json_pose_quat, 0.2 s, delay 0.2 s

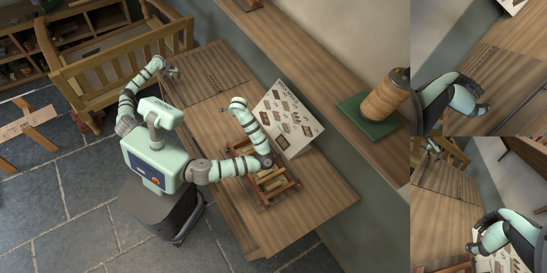R 473 -189 325, 0 0 -100, 94 35 0, 32, tips 12 17 104, 18 62 105, 3 62 106. L 634 356 124, 0 -1 -100, -87 49 -1, 21, tips 13 -22 104, 18 -56 105, 4 -56 105. Base. Camera -251 -474 1388, 41 27 -87, 55 -84 0
{"right": {"position": [0.473, -0.189, 0.325], "rotation": [0.001, 0.572, 0.820, -0.002], "gripper": 0.032, "thumb": [0.012, 0.017, 0.104], "index": [0.018, 0.062, 0.105], "middle": [0.003, 0.062, 0.106]}, "left": {"position": [0.634, 0.356, 0.124], "rotation": [0.000, -0.504, 0.864, -0.004], "gripper": 0.021, "thumb": [0.013, -0.022, 0.104], "index": [0.018, -0.056, 0.105], "middle": [0.004, -0.056, 0.105]}, "base": [0.000, 0.000, 0.000]}

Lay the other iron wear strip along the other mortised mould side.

{"right": {"position": [0.472, -0.195, 0.325], "rotation": [0.000, 0.572, 0.820, 0.001], "gripper": 0.033, "thumb": [0.012, 0.017, 0.105], "middle": [0.003, 0.062, 0.105]}, "left": {"position": [0.633, 0.351, 0.126], "rotation": [0.001, -0.504, 0.864, -0.002]}, "base": [0.008, 0.021, 0.025]}
